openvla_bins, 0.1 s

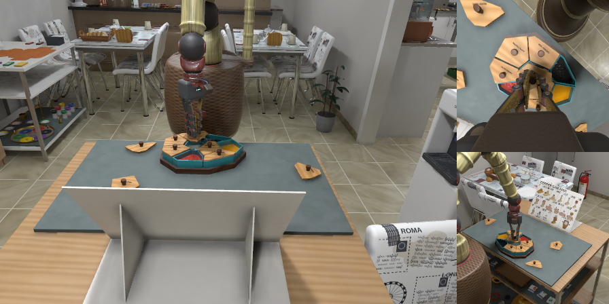R -115 -76 1131, -2 88 48, 75 -30 59, 14. Base. Camera 599, 3 -87 -48

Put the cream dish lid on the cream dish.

128 131 130 128 128 128 0 128 128 128
